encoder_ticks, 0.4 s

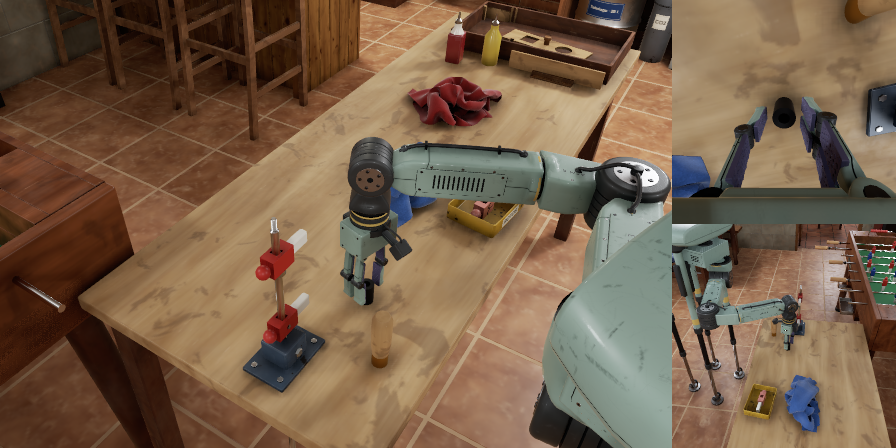R joints 65 91 -89 113 91 -91 42, 676 -67 42, 0 0 -100, -11 99 0, 43. Torso joints 620. Base. Camera 96 417 806, 62 -45 -64, -58 -81 0
2789,3079,1035,3336,3085,1015,2525,43,620,0,0,2048

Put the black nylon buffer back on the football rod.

2790,3069,1013,3339,3066,1033,2527,43,618,0,0,2048
